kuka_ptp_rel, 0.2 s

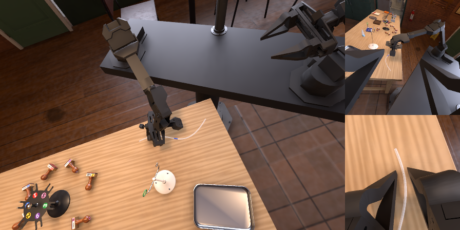R joints 48 50 64 -31 77 -65, 480 -155 812, 29 -44 -85, -83 -55 0, 20. L joints 54 -47 136 18 21 162, 224 201 1148, 45 -83 -33, -87 -49 2, 66. Camera 615 123 1495, -35 -28 -90, -33 93 -16

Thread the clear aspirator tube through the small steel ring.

R: PTP_REL {A1 0.08, A2 0.01, A3 0.09, A4 -0.26, A5 -0.12, A6 0.02}
R: GRIP(14.0)
